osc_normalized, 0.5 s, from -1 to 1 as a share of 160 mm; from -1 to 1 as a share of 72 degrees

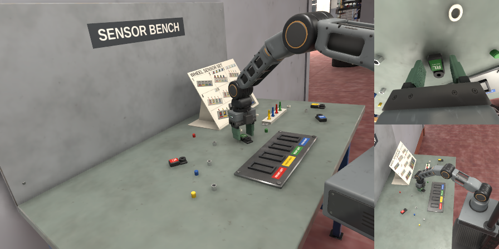R 643 -62 25, -1 0 -100, -17 -99 0, 54. Base. Camera -29 601 435, 80 -49 -34, -55 -82 -13

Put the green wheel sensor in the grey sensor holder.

[0.002, 0.002, -0.019, 0.000, 0.000, 0.000, 0.70, 0.000, 0.000, 0.000]
